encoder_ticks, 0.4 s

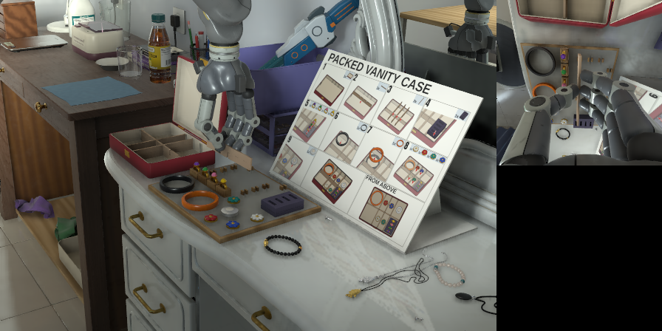R joints -15 41 6 91 -20 56 -2, 629 194 105, 0 0 -100, 99 17 0, 0, tips 0 -12 175, 30 9 178, 0 10 178, -30 10 178. Torso joints 743. Camera 101 -1038 613, 39 83 -39, 91 -42 2
1883,2513,2118,3089,1815,2681,2029,0,0,-12,175,30,9,178,0,10,178,-30,10,178,743

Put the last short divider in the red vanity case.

1883,2511,2118,3086,1814,2690,2025,0,0,6,167,30,-1,173,0,0,174,-30,2,174,743
